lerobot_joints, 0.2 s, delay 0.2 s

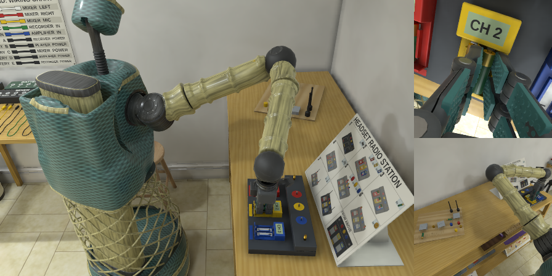R joints 127 51 -114 115 69 -89 79, -98 -751 54, 24 11 -97, -89 -38 -26, 13. Torso joints 513. Base. Camera -880 -1000 901, 71 41 -57, 47 -88 -5
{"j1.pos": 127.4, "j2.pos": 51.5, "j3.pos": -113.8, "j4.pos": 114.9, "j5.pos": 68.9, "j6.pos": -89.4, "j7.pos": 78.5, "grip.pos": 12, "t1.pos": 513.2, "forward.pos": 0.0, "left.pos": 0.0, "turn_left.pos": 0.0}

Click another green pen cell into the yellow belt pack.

{"j1.pos": 127.7, "j2.pos": 51.7, "j3.pos": -113.8, "j4.pos": 115.0, "j5.pos": 69.3, "j6.pos": -89.5, "j7.pos": 78.6, "grip.pos": 21, "t1.pos": 513.1, "forward.pos": -0.1, "left.pos": 0.0, "turn_left.pos": 0.0}
